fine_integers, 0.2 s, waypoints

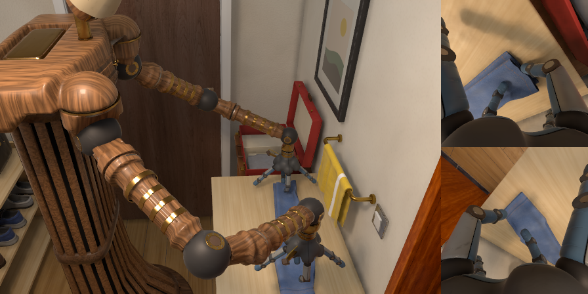R 690 -319 229, 0 0 -100, 1 100 0, 50, tips 0 -35 179, 146 0 157, 0 35 178, -146 0 157. L 768 285 80, 0 -7 -100, 2 100 -7, 48, tips 0 33 179, 146 0 157, 0 -35 179, -146 0 157. Base. Camera 381 -1128 1341, 4 81 -58, 100 -5 -1
68978,-31866,22890,-148,-31367,-59,5023,0,-3508,17868,14604,1,15749,-18,3475,17837,-14610,0,15737,76782,28529,8040,253,31345,-1023,4764,0,3255,17898,14605,1,15740,41,-3469,17911,-14603,0,15743,0,0,0

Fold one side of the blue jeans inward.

68932,-31832,22947,-149,-31368,-54,5061,0,-3537,17838,14642,1,15773,-17,3484,17832,-14626,0,15739,76668,27933,7752,252,31355,-1062,3147,0,2426,17912,14634,1,15714,35,-2608,17920,-14564,0,15721,1,-14,-1
